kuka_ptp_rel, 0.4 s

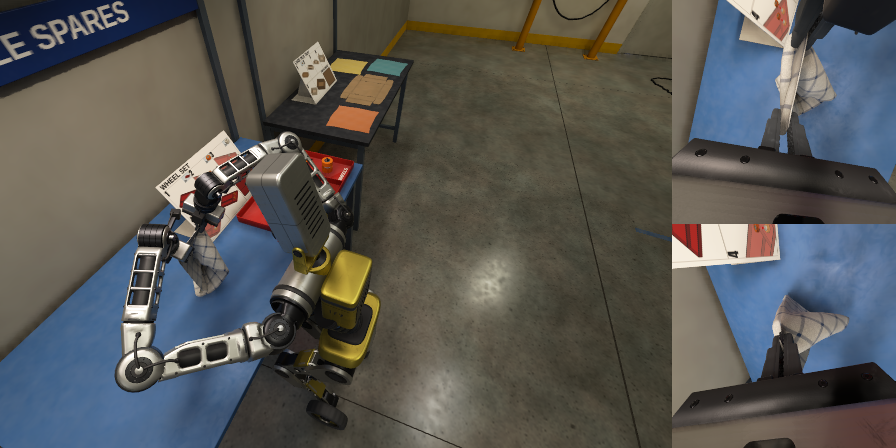R joints 135 15 -101 93 -69 78 156, 440 13 251, 42 12 -90, -89 -15 -43, 3. L joints 113 46 -74 106 -74 88 -22, 432 118 253, 34 -34 -88, -94 -8 -33, 11. Torso joints 312. Base. Camera -219 475 1005, 25 -63 -74, -93 -37 0

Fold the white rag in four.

R: PTP_REL {A1 2.45, A2 4.35, A3 0.85, A4 -0.34, A5 0.51, A6 3.15, A7 -3.80}
R: GRIP(2.5)
L: PTP_REL {A1 3.90, A2 -6.11, A3 -0.26, A4 -4.82, A5 0.36, A6 0.09, A7 2.03}
L: GRIP(5.5)
SET_torso({t1 1.2})
